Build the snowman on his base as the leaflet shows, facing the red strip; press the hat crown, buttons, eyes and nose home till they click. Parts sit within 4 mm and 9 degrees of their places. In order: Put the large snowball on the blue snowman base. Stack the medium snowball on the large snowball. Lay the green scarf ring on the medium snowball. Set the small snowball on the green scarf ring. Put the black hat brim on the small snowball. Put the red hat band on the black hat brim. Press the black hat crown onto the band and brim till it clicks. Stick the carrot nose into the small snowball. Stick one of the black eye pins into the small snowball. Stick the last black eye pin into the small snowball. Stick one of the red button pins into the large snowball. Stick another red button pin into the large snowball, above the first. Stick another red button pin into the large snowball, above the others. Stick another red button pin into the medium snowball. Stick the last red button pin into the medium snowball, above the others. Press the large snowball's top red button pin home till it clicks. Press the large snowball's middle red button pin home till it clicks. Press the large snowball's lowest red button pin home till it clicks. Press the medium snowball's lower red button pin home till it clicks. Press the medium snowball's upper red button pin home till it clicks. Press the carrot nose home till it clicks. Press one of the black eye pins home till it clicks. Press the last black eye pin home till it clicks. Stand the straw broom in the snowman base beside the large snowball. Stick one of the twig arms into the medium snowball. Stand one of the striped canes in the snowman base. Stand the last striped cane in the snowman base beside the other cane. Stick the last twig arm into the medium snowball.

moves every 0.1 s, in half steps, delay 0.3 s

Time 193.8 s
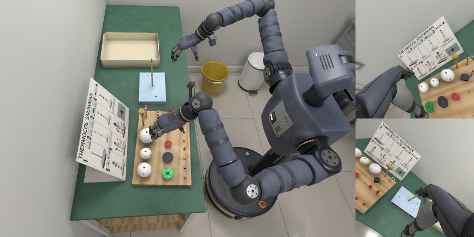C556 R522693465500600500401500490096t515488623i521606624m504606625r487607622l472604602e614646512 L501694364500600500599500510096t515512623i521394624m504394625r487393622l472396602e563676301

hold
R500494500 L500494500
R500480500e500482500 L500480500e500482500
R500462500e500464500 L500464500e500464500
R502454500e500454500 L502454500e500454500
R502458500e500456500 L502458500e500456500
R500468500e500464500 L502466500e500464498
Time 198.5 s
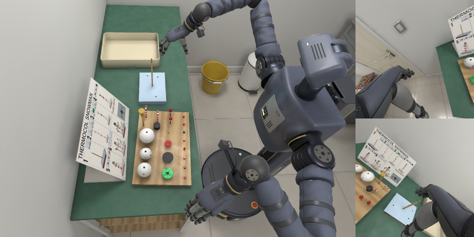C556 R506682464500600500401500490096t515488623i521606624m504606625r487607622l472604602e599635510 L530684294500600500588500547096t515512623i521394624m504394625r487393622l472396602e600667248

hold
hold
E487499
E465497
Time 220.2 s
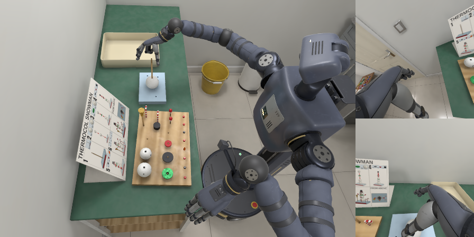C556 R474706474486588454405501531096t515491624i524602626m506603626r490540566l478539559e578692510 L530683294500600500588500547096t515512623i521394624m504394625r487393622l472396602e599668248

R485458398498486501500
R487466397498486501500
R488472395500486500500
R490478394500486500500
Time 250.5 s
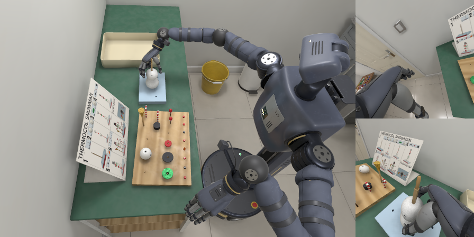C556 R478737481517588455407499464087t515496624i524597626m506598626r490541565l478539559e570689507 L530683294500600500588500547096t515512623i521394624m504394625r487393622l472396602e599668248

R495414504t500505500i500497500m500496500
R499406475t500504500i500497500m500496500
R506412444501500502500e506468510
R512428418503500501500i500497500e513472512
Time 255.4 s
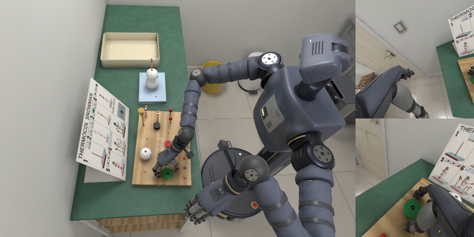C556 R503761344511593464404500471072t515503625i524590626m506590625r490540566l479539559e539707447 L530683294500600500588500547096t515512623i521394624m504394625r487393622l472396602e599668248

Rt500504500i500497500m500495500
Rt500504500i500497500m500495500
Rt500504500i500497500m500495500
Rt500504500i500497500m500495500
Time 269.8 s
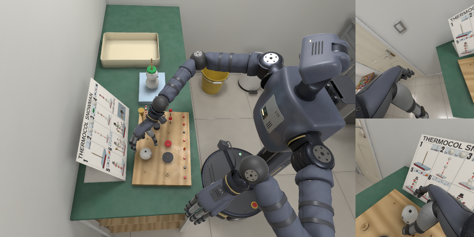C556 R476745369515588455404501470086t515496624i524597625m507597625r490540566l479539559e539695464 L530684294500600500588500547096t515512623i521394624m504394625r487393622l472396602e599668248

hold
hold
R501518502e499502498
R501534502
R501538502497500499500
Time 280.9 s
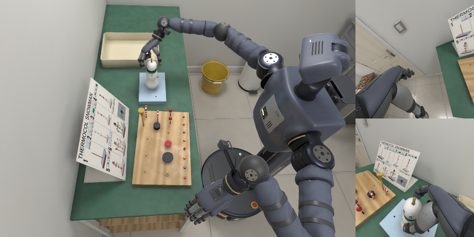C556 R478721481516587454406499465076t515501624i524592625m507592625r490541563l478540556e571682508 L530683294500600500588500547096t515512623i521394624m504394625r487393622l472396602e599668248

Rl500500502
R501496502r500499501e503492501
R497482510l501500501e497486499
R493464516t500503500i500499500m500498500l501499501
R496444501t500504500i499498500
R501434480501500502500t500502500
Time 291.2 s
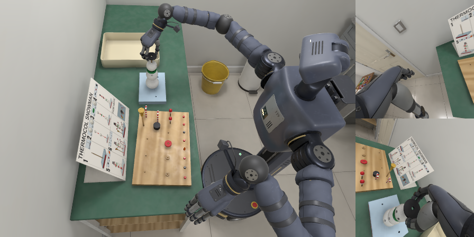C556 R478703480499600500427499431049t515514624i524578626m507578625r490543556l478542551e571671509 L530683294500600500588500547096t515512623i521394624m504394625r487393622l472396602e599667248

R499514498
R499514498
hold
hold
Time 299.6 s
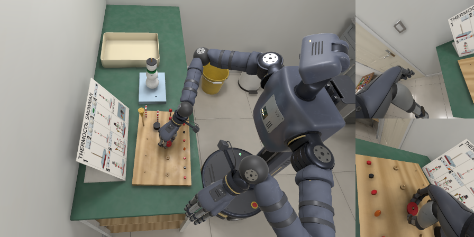C556 R504761383500600500423500436030t515523624i524568626m507569625r490540563l479539557e544697476 L530684294500600500588500547096t515512623i521394624m504394625r487393622l472396602e599668248

R500492500
R500478500r500501497l500500498
R500462504
R499452509
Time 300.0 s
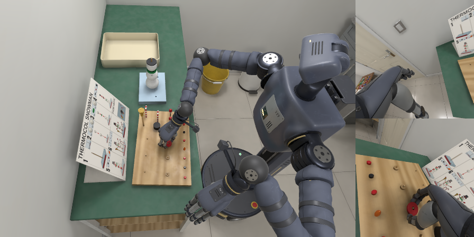C556 R504761383500600500423500436030t515523624i524568626m507569625r490540560l479540554e544697476 L530684294500600500588500547096t515512623i521394624m504394625r487393622l472396602e599668248

R494444524r499501498l500501499
R488434546
R483428565e524450555
R481428576500498500500r500502499l500501499e529446555
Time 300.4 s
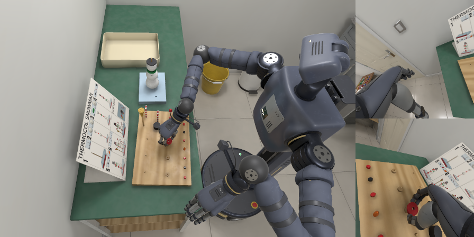C556 R504754384500600500423500436030t515523624i524567626m507568625r490541558l479540552e544694477 L530683294500600500588500547096t515512623i521394624m504394625r487393622l472396602e599668248

R481434581
R479438582500498500500
R477440582500498500500
R476442585500496500500
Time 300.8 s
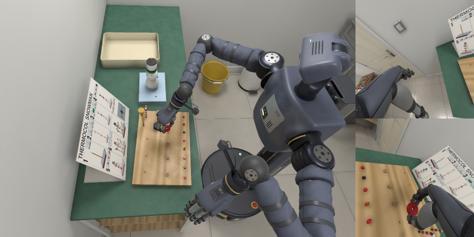C556 R501740397500600500423500436030t515523624i524567626m507568625r490542556l478541551e549684487 L530683294500600500588500547096t515512623i521394624m504394625r487393622l472396602e600667248

R478444586
R477446589501498497500
R477448589501498497500
R475450589500498500500e535482527
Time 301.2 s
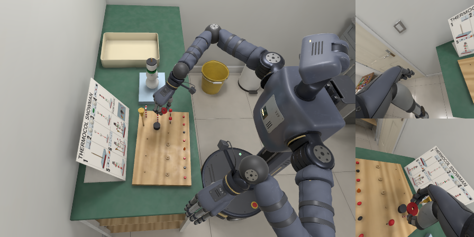C556 R496727414499600500424499434030t515523624i524567626m507568625r490543556l478541551e558678498 L530683294500600500588500547096t515512623i521394624m504394625r487393622l472396602e599668248

R475452589500498500500e531482524
R476452591500498500500e526484517 Le502498499
R477456593502498499500
R475456594502498499500
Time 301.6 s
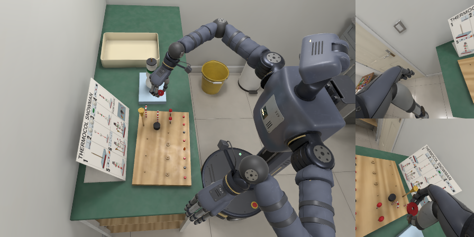C556 R491716433500600500426500433030t515523624i524567626m507568625r490543556l478541551e566674505 L530683294500600500588500547096t515512623i521394624m504394625r487393622l472396602e600667248

R474460592500498500500
R475464594500498500500
R476472596t502510498
R477482593
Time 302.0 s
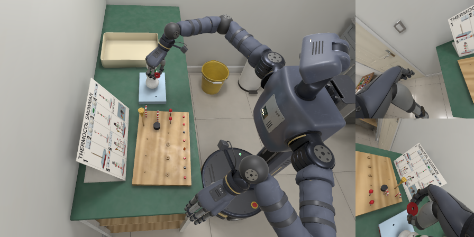C556 R486706453500600500427500432030t515523624i524567626m507568625r490543556l478541551e570671508 L530684294500600500588500547096t515512623i521394624m504394625r487393622l472396602e600667248

R481498576
R486514551
R493518526
R497510510
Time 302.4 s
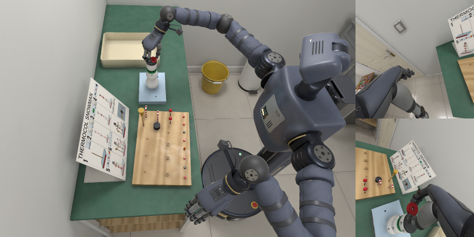C556 R481700473500600500427500431030t516523624i524567626m507568625r490543556l478541551e571671509 L530683294500600500588500547096t515512623i521394624m504394625r487393622l472396602e600667248

hold
hold
hold
hold
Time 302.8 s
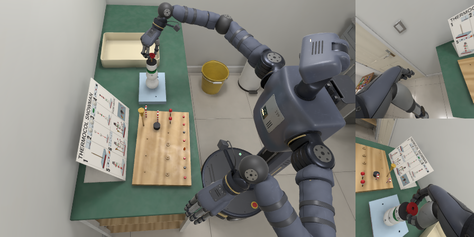C556 R479702481500600500427500431030t516523624i524567626m507568625r490543556l478541551e570672508 L530683294500600500588500547096t515512623i521394624m504394625r487393622l472396602e600667248

R501506497499500503500
R500514496500500504500
R499516496500500504500
R499516498500500504500e509498505 Le502500499
R500516500
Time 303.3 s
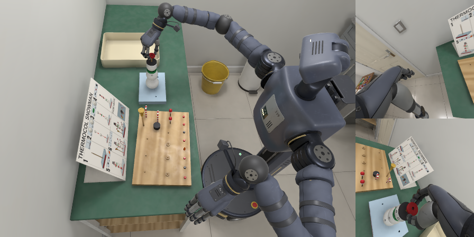C556 R479703480500600500427500431030t516523624i524567626m507568625r490543556l478541551e571672509 L530683294500600500588500547096t515512623i521394624m504394625r487393622l472396602e600667248

R500512500
R502508499
hold
hold
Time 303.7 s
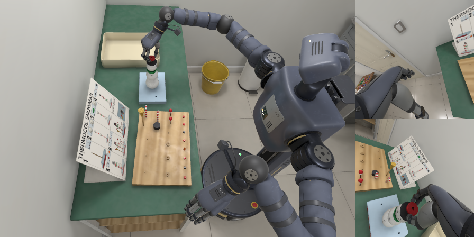C556 R478706480497600500427497431030t516523624i524567626m507568625r490543556l478541551e572672510 L530684294500600500588500547096t515512623i521394624m504394625r487393622l472396602e600667248

hold
R500506500
R500514500
R500516500
R502514499
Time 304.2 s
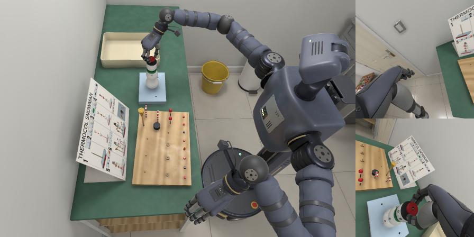C556 R479707480497600500427497431030t516523624i524567626m507568625r490543556l478541551e573673510 L530683294500600500588500547096t515512623i521394624m504394625r487393622l472396602e600667248

R502508499
hold
hold
R500504500
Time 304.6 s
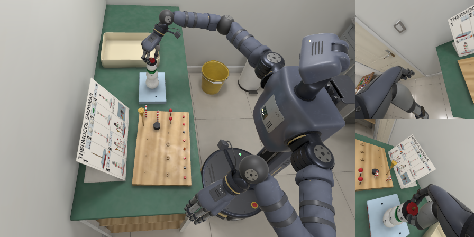C556 R479710480496600499427497431030t516523624i524567626m507568625r490543556l478541551e573673510 L530683294500600500588500547096t515512623i521394624m504394625r487393622l472396602e600667248

R500502500t501508499i500496499m500498500
Rt500503500i500499500m500499500
Rt500499500i500501500m500501500
Rt500498500i500502500m500502500
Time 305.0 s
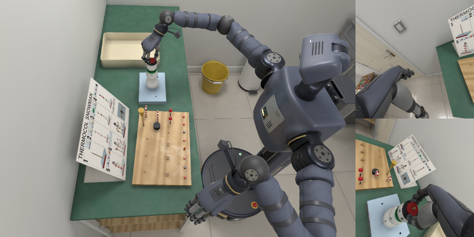C556 R479710480497600500427497431030t515523624i524567626m507568625r490543556l478541551e573673510 L530683294500600500588500547096t515512623i521394624m504394625r487393622l472396602e600667248

Rt500497500i500503500m500503500
Rt500496500i500504500m500504500
Rt500488500i500515500m500511500r500498504l500499504
Rt500487500i499516500r500499504l500499503
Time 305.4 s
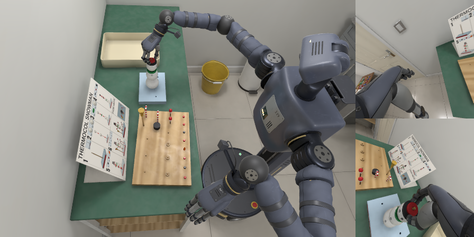C556 R479710480497600500427497431034t515521624i524569626m507570625r490543556l478541551e573673510 L530684294500600500588500547096t515512623i521394624m504394625r487393622l472396602e600667248

R500500500t500491500i500509500m500509500r500498507l501498505
Rt500501500i500501500m500503500r500499504l500500503
Ri500498500r500500503l500500503
Rr500500502l500500503
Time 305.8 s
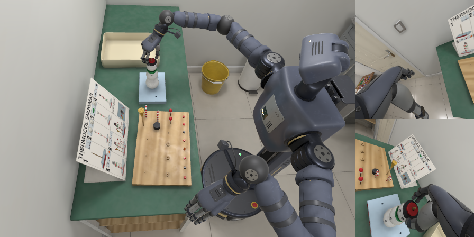C556 R479710480497600500427497431055t515511624i524582626m507579625r490542559l478541553e573673510 L530683294500600500588500547096t515512623i521394624m504394625r487393622l472396602e600667248

Ri500499500r500500502l500500502
Rr500500502
Rr500500502l501500501
R502496499r500499501
R502480499
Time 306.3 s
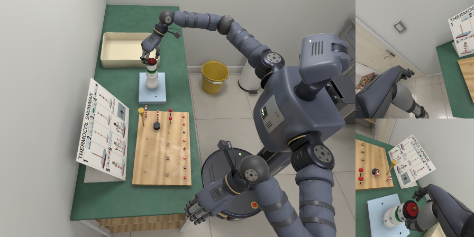C556 R479710480497600500427497431056t515512624i524582626m507582625r490541565l478540558e573673510 L530683294500600500588500547096t515512623i521394624m504394625r487393622l472396602e600667248

R504464499t500499500i500501500m500501500l500499501
R517454484
R533456465
R541474441500504500500
R542496416499506498500
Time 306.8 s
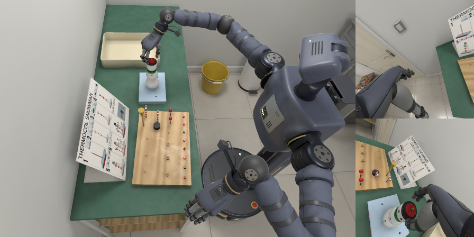C556 R479706480497600500427497431056t515511624i524582626m507582625r490540566l479539559e573672510 L530683294500600500588500547096t515512623i521394624m504394625r487393622l472396602e600667248

R535514404499508498500
R530524402499508498500e494496496
R523532402499510498500
R520536404499510498500
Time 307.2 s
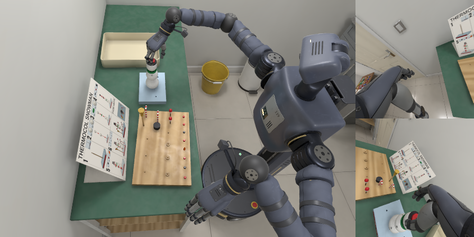C556 R487701468497600500426497433057t515511624i524583626m507583625r490540566l478539560e577671512 L530683294500600500588500547096t515512623i521394624m504394625r487393622l472396602e600667248

R519544406499510498500
R515550408499510498500
R510554412499510498500
R505560414499510498500
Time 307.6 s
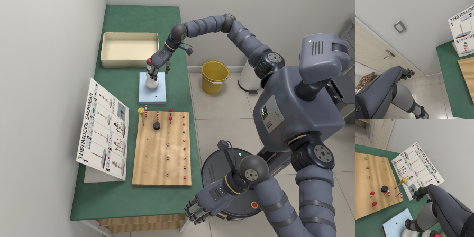C556 R492707447498600500421499439057t515511624i524583626m507583625r490540566l478539560e574672511 L530683294500600500588500547096t515512623i521394624m504394625r487393622l472396602e600667248

R502566419500510500500e450514462
R498572425500510500500
R493578434500510500500
R486584443500508500500
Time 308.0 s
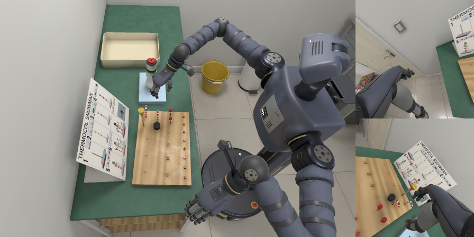C556 R494719428500600500417500445057t515511624i524583626m507583625r490540566l478539560e565675505 L530683294500600500588500547096t515512623i521394624m504394625r487393622l472396602e600667248

R480586456500506500500
R477584468498504501500
R480568482
R486546493500502500500
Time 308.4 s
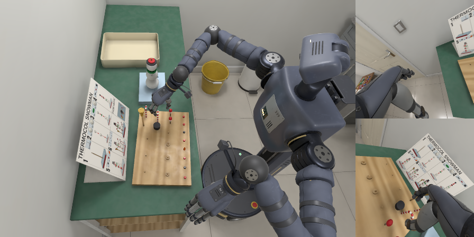C556 R493735414500600500413500450057t515511624i524583626m507583625r490540566l478539560e555680495 L530683294500600500588500547096t515512623i521394624m504394625r487393622l472396602e600667248

R491522499
Re497496497
hold
hold
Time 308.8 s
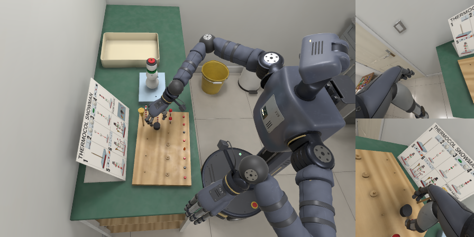C556 R489750409500600500412500452057t515511624i524583626m507583625r490540566l478539560e551688489 L530684294500600500588500547096t515512623i521394624m504394625r487393622l472396602e600667248

hold
R502516499
R502534499
R502540499
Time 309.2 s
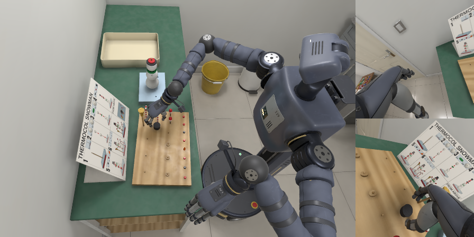C556 R488751409500600500412500453057t515511624i524583626m507583625r490540566l478539560e550687489 L530684294500600500588500547096t515512623i521394624m504394625r487393622l472396602e600667248

R500534500
R501526502499500503500
R501520502
hold
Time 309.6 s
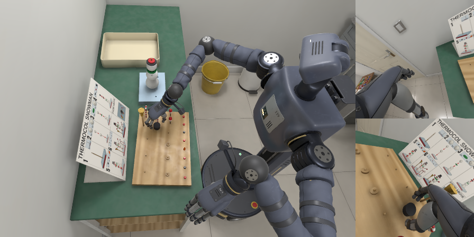C556 R489756409501600500412500453057t515511624i524583626m507583625r490540566l478539560e550690488 L530683294500600500588500547096t515512623i521394624m504394625r487393622l472396602e600667248

R500504500
hold
R500500500t500505500i500495500m500495500
hold
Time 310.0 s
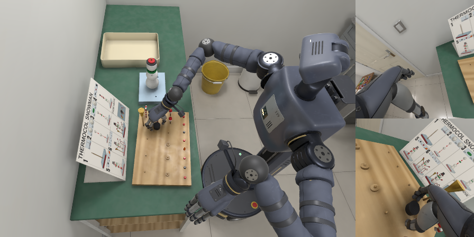C556 R489760409499600500412499452057t515511624i524583626m507583625r490540566l478539560e551692488 L530683294500600500588500547096t515512623i521394624m504394625r487393622l472396602e600667248

Rt500505500m500495500
Rt500504500i500495500m500495500
Rt500504500i500494500m500495500
Rt500504500i500494500m500495500
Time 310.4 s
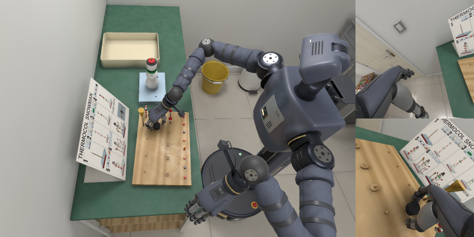C556 R489761409499600500412499453051t515514625i524579626m507580625r490540566l478539560e551693488 L530683294500600500588500547096t515512623i521394624m504394625r487393622l472396602e600667248

Rt500504500i500494500m500495500
Rt500504500i500494500m500495500
Rt500504500i500494500m500495500
Rt500505500i500494500m500495500
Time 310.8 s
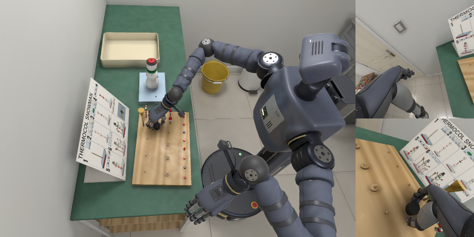C556 R489761409499600500412499453040t515519625i524573626m507574625r490540566l478539560e551693488 L530683294500600500588500547096t515512623i521394624m504394625r487393622l472396602e600667248

Rt500500499i500499500m500495500
Rt500510498i499495498m499496498l500500499
Rt501520495i499490497m499493497r500500497l501500497
Rt502529492i498487496m499490495
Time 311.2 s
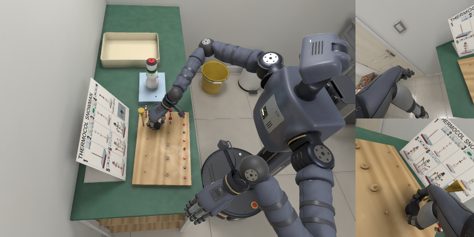C556 R489760409499600500412499453032t515521625i524567626m507568626r490540566l478539560e551692488 L530683294500600500588500547096t515512623i521394624m504394625r487393622l472396602e600667248

Rt503527492r500500497l501501497
Ri498486496m500488496r500500497l501501497
hold
Rt502525492r500500497l500500498
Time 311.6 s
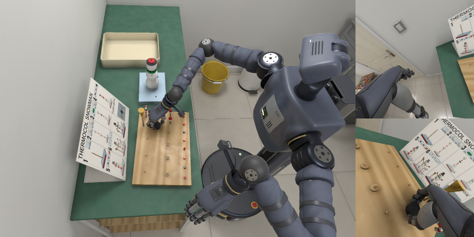C556 R489760409499600500412499453028t515523624i524566625m506567625r490540564l479539558e551692488 L530683294500600500588500547096t515512623i521394624m504394625r487393622l472396602e600667248

Rr500500497l500500498
R500492500
R500476500r500501498l500501498
R500460500
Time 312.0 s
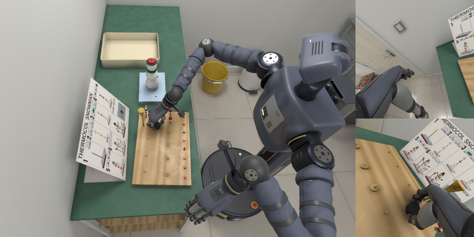C556 R489761409499600500412499453027t515524624i524566626m506567625r490540560l479540555e551693488 L530683294500600500588500547096t515512623i521394624m504394625r487393622l472396602e600667248

R501448502
R499432509r499501499l500501499e500462511
R497412520
R494402535502498499500
